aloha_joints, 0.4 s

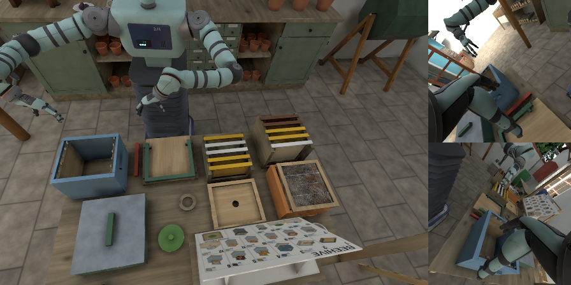R joints 49 74 -26 80 144 -104 -30, 503 -377 307, 0 0 -100, 22 97 0, 81, tips 13 -10 103, 18 89 104, 3 90 105. L joints 72 44 -53 105 110 -79 8, 454 15 289, 0 0 -100, -11 99 0, 81, tips 13 10 103, 18 -89 104, 3 -90 105. Torso joints 248. Base. Camera 1093 192 985, -56 10 -82, 6 99 8
[1.250, 0.775, -0.917, 1.831, 1.924, -1.376, 0.146, 1.00, 0.013, 0.010, 0.103, 0.018, -0.089, 0.104, 0.003, -0.090, 0.105, 0.856, 1.285, -0.449, 1.397, 2.520, -1.810, -0.529, 1.00, 0.013, -0.010, 0.103, 0.018, 0.089, 0.104, 0.003, 0.090, 0.105, 0.248, 0.000, 0.000, 0.000]

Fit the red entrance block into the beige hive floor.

[1.244, 0.789, -0.912, 1.851, 1.924, -1.373, 0.149, 1.00, 0.013, 0.010, 0.103, 0.018, -0.089, 0.104, 0.003, -0.089, 0.105, 0.851, 1.296, -0.444, 1.424, 2.518, -1.799, -0.518, 1.00, 0.013, -0.010, 0.103, 0.018, 0.089, 0.104, 0.003, 0.090, 0.105, 0.248, 0.045, -0.055, 0.094]
